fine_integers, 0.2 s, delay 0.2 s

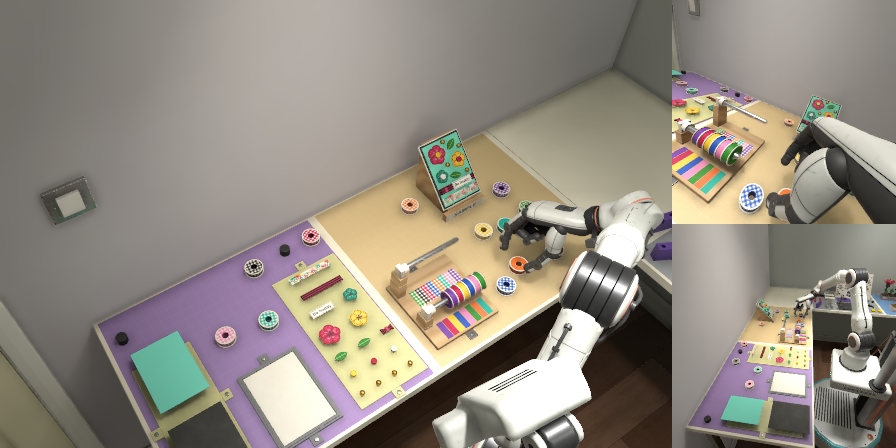R 477 -339 881, 5 38 -92, 95 26 16, 32, tips 21 29 176, 22 104 178, 9 62 105, -14 57 94, -30 56 84. Base. Camera -205 461 2147, 58 -27 -77, -43 -90 0
47746,-33932,88135,-17306,-23339,-5070,3208,2112,2937,17634,2154,10396,17804,910,6155,10522,-1414,5676,9383,-3008,5586,8415,0,0,0

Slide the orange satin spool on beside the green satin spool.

48089,-35349,87387,-18595,-25509,-2085,3218,2180,2947,17635,2148,10374,17800,906,6168,10548,-1423,5674,9398,-3005,5601,8391,0,-7,0
